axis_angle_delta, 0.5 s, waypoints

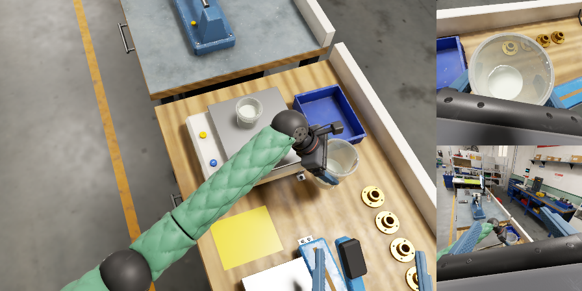R 669 -290 613, 95 30 -7, 31 -87 38, 110. L 1028 -251 181, 21 -67 -71, -96 -29 -1, 96. Camera 490 -154 1128, 42 19 -89, 44 -90 1

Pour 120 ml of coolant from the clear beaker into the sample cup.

right position: 0.0 0.1 0.0; rotation: -0.77 -0.55 0.31 0.1
left position: -1.4 -3.0 -7.7; rotation: -0.85 -0.22 0.48 0.1; gripper: 8.6
